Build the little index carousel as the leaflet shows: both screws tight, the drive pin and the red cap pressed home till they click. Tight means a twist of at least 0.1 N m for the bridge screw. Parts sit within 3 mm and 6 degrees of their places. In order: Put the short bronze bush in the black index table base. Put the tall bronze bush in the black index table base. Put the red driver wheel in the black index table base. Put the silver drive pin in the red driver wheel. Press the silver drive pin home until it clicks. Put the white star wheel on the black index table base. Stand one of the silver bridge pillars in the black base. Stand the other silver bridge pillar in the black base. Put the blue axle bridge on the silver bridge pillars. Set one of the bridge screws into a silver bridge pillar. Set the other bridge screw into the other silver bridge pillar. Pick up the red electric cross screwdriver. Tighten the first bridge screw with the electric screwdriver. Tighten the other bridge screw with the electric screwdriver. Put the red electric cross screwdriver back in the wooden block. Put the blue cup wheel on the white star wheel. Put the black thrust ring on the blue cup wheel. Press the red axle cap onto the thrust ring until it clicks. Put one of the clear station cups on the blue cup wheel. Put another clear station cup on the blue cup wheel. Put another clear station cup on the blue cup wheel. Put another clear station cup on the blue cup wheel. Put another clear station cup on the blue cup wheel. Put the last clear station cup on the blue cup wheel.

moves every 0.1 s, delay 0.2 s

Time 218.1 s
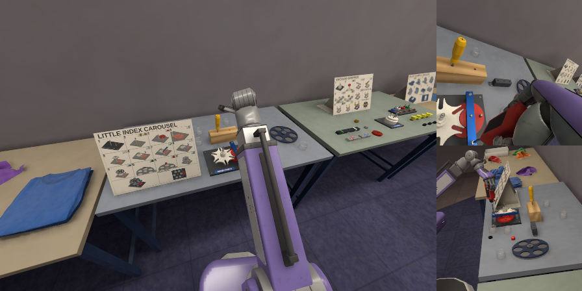C542 R533603386499600499547501588036t515518622i520568623m504569623r487569620l472564608e527566340

hold
R501503499499501500500
hold
hold
hold
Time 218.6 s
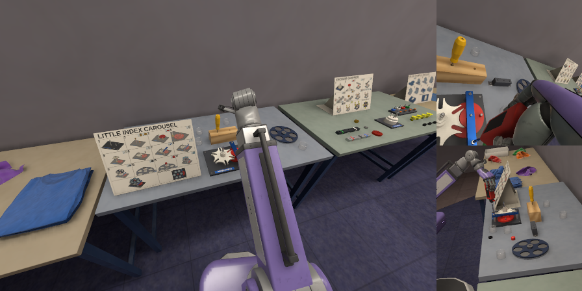C542 R533603386500600498547502588036t515518622i520568623m504569623r487569620l472564608e527566340

R500503500
R500503500500501501500
hold
R501503499
hold
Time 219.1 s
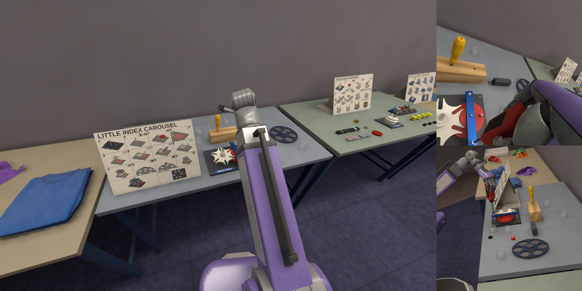C542 R533604386499600499548502588036t515518622i520568623m504569623r487569620l472564608e527567340

hold
hold
R500503499
R500503499499501500500
R501503500
